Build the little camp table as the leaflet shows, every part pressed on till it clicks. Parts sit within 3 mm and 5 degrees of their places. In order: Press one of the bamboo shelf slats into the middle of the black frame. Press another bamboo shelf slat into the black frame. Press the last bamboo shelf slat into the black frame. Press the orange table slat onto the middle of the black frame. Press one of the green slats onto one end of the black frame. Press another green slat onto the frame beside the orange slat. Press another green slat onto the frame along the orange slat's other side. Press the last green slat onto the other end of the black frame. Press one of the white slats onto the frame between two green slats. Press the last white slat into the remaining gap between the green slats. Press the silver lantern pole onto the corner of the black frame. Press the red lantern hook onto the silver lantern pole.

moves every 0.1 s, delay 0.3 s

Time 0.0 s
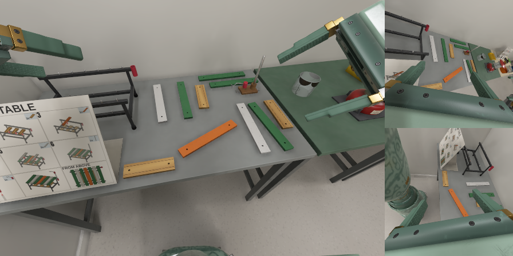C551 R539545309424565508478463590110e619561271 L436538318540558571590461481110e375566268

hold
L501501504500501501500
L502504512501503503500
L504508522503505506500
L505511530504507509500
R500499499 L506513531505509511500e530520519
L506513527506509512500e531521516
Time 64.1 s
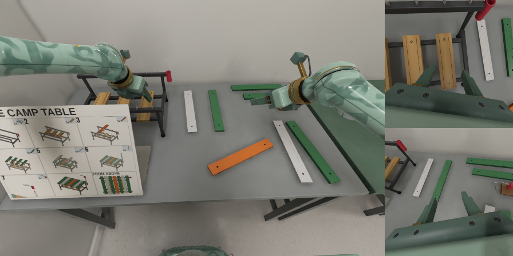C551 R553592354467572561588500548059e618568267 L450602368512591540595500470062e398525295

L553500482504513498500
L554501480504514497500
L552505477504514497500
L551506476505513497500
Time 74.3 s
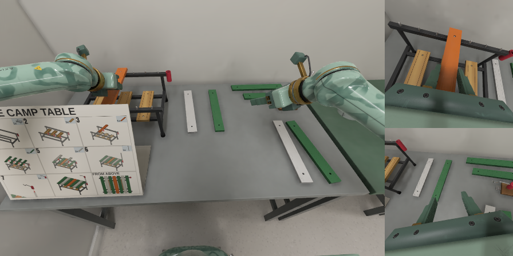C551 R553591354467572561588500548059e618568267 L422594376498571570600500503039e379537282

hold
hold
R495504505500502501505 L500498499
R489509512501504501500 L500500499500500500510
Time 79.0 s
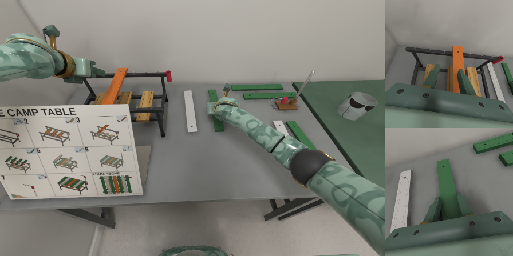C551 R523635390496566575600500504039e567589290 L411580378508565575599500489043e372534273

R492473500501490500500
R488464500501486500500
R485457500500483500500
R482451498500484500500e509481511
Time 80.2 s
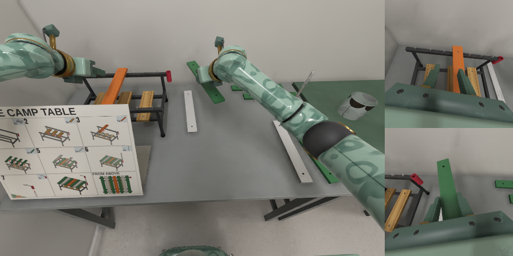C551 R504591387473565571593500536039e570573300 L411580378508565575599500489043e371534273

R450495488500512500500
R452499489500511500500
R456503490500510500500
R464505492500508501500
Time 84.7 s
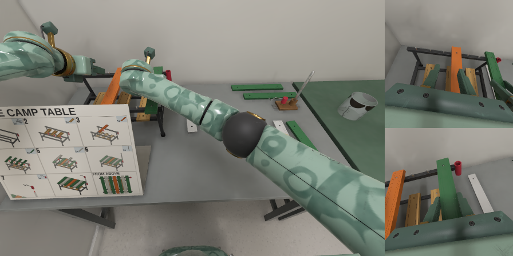C551 R460595377498565576600498504039e522564297 L414575374503563578600500496043e371532272

L526457477508491501500
L527457478509491502500
L528459478511491502500
L528463477512489503500
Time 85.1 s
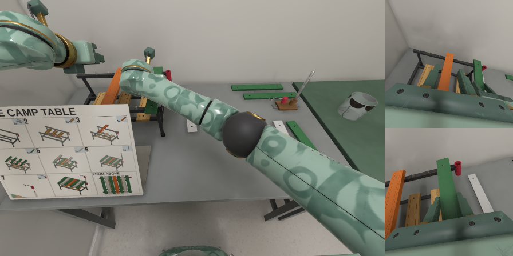C551 R459595377498565576600498504039e522564297 L422560366493555583600500508043e372527272

L526471476513488504500
L524480475513488504500e534474521
L521489472513488505500
L519496469513487505500
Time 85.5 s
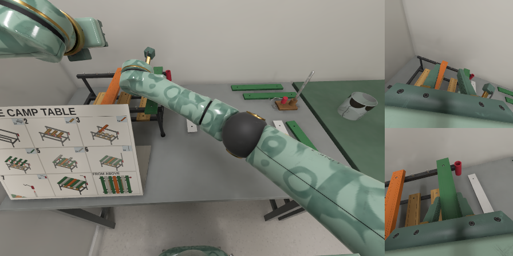C551 R460595377498565576600498504039e522564297 L434542356479540589597500523043e379518278

L519503466512488506500e565446509
L517507464511488507500e587431496
L511508465510487506500e593442488
L507509469507487505500e585464485
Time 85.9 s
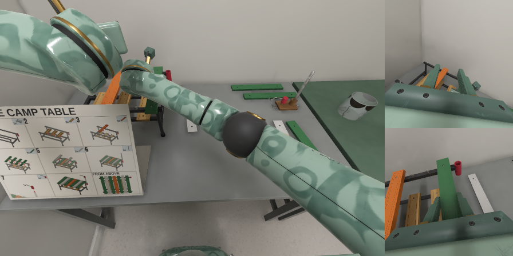C551 R460595377498565576600498504039e522564297 L443537344461520590592500540043e395506286

L503508476505489503500
L502506483503492502500
R500499499 L501503490501495501500
R500501499500500500510
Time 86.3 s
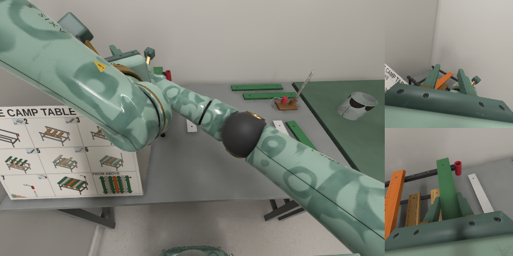C551 R459595377498565576600498504039e522564297 L448540330445503584584500555043e432483283

R500500499500500500504
hold
hold
hold
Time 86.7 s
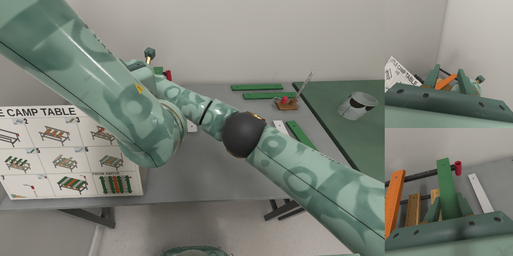C551 R460595377498565576600499504039e522565297 L449542325439499579579500561043e444481280

R500496499
R500491499
R500487499
R502486500500500500519
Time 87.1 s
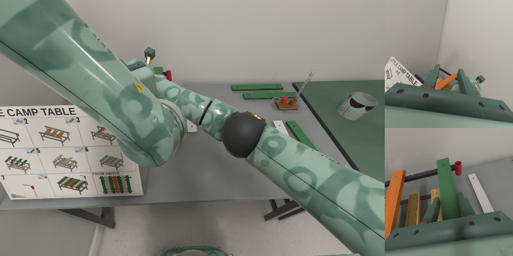C551 R460595377498565576600498504043e522564297 L449542325439500579579500561043e444481280

R509489500499500500500
R518492499497500500500
R531494497496500500500
R542495496496500500500
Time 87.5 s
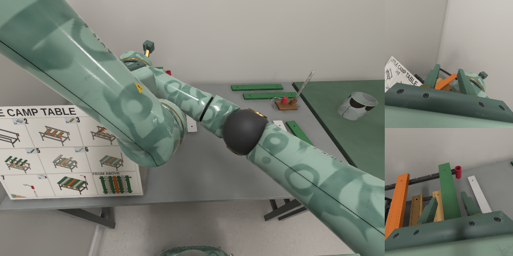C551 R460589377498565576600498504062e522563298 L449542325439500579579500561043e444481280

R549495494495500500500
R552495493495499500500
R554497491497498499500
R554499490497498499500
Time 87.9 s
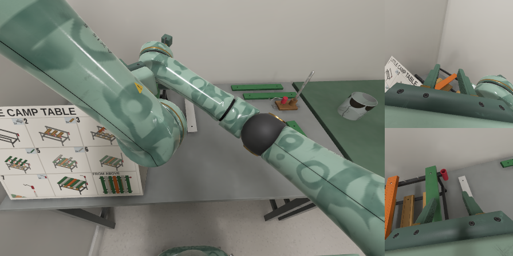C551 R475587376497570572600499505062e534568300 L449542325439500579579500561043e444481280

R553500489
R552501487498498500500
R552503485499497500500
R552504484
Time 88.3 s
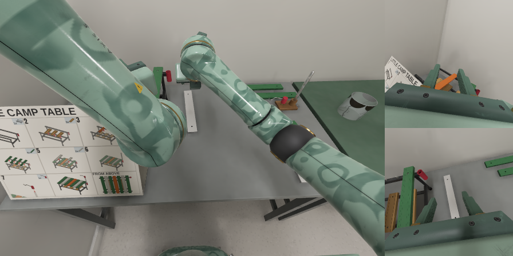C551 R498586372496573568600499507062e553577300 L449542325439500579579500561043e443481280

R551506484500498500500
R550507483500497500500
R550509483501497500500e546507471
R550510482501498500500e545505466
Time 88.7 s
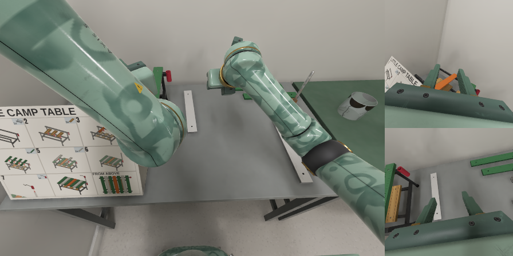C551 R521587365493574567599500511062e573583293 L449542325439499579579500561043e443481280

R549512481501498500500e545500463
R548512482501498500500e544496461
R548514482501498500500
R547515481
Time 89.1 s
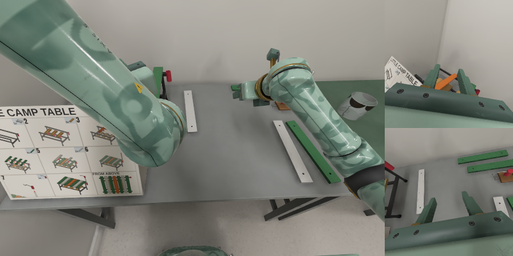C551 R543591358490573568599500515062e594586280 L449542325439499579579500561043e443481280

R546516481501499500500
R546517482e533479453
R546519483501500500500e527476456
R546520483e524471459
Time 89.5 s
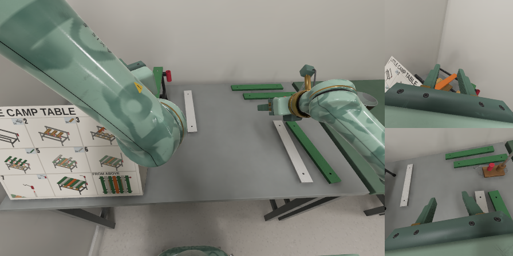C551 R564598349488572569598500517062e613582262 L449542325439499579579500561043e443481280

R546521483500500500500e520469464
R544521484e514473470
R543522485e509480473
R541522486e504490477
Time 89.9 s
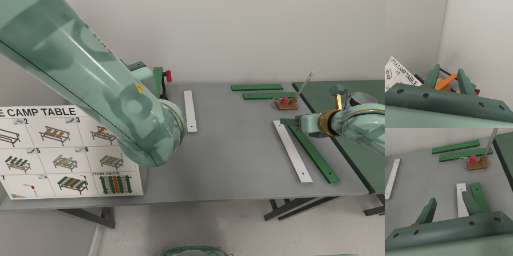C551 R588608341487571569598500518062e628568238 L449542325439499579579500561043e443481280

R536520488499501500500
R528517490499502500500
R518515493
R510512496
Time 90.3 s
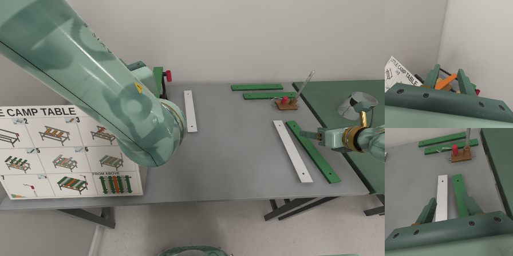C551 R604616335487571569598500518062e630562230 L449542325439499579579500561043e443481280

R504508499
R500505500
R500503500
R500501499
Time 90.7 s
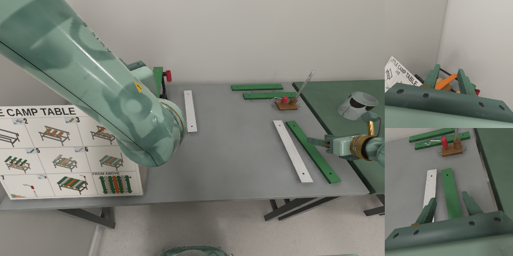C551 R611622333488571569599500517062e630562226 L449542325439500579579500561043e443481280

hold
hold
R500510500499500500500e501498505
R501521499e501497509
R502522500e501498509
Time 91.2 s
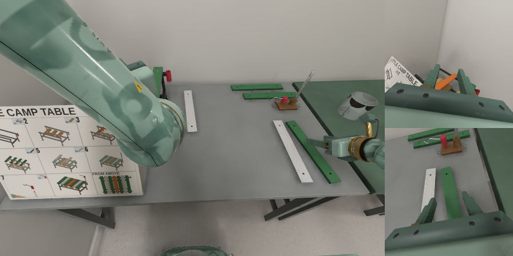C551 R611623333488571569599500516062e630562227 L449542325439500579579500561043e443481280

R501519500e500500508
R500514499e499503506
R500509499e500500503
Re500500502
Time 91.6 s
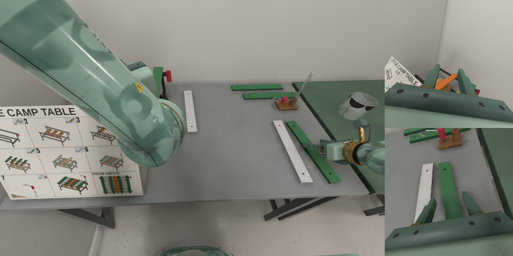C551 R611630333488572568599500517062e630562230 L449542325439499579579500561043e443481280

hold
hold
R499500500500500500460
R500500500500500500460
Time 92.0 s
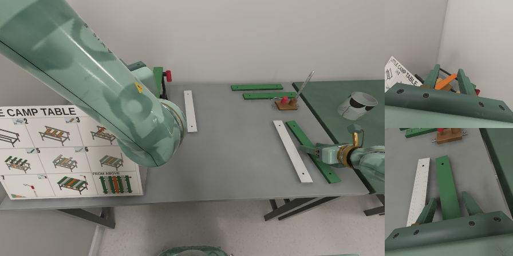C551 R611635332488572568599500517062e630562231 L449542325439500579579500561043e443481280

R500499500500500500460
R500499500500500500490
R500499500500500500490
R500499499500500500490
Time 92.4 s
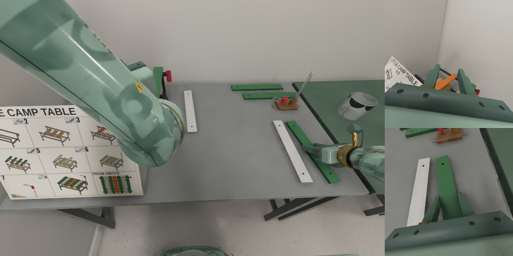C551 R611635333488572568599500517039e630563232 L449542325439500579579500561043e444481280

hold
hold
hold
hold
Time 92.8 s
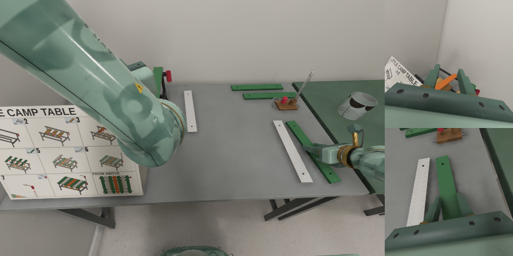C551 R611635332488572568599500517039e630562232 L449542325439500579579500561043e444481280

hold
R500492500e503490503
R499484500e506479505
R494478502500502500500e504485503
R488474506500505500500
R481472510500508500500
R474470513500510500500
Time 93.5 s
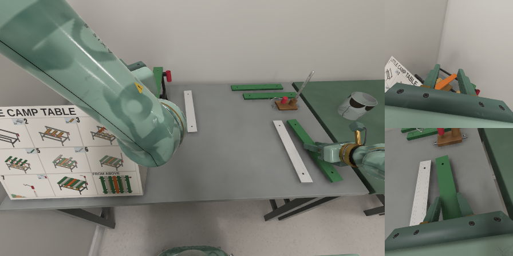C551 R611632333488572568599500517039e631558232 L449542325439499579579500561043e443481280

R468476515500512500500e487536514
R464484516500513500500e479548521
R465492514500512500500e475547524
R470498510501510500500e475538521
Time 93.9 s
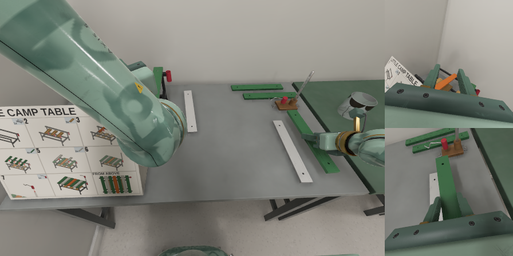C551 R602618338498572569600500503039e628566235 L449542325439499579579500561043e444481280

R478501506501507500500e478528516
R484501503500504500500
R491501501500502500500
R497500500500501500500
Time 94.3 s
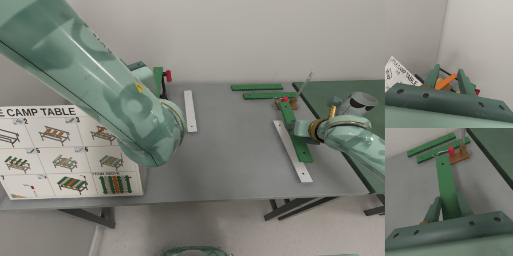C551 R587616344510572569599500486039e618584245 L449542325439500579579500561043e444481280

hold
hold
B501500503
B504501513
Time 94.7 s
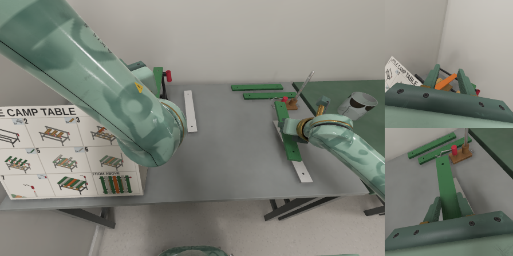C551 R584616344512572568598500483039e616586246 L449542325439500579579500561043e444481280

B509503526
B513504539
B517505551
B520506560
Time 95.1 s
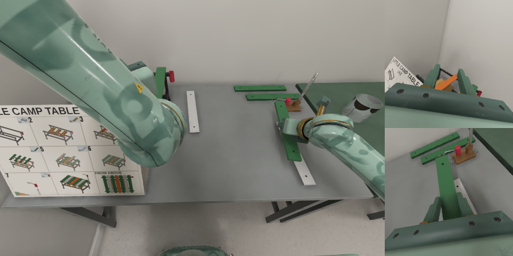C551 R584616345512572569599501483039e616586245 L449542325439499579579500561043e444481280

B523507567
B524507571
B524507572
R500499499 L500499499 B523508571
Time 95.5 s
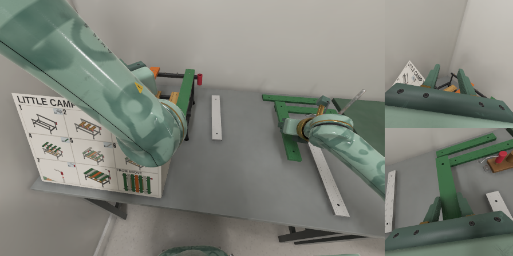C551 R584616345512572568598500483039e615586246 L449542325439499579579500561043e443481280

B522507567
B520506560
B517505551
B513504540
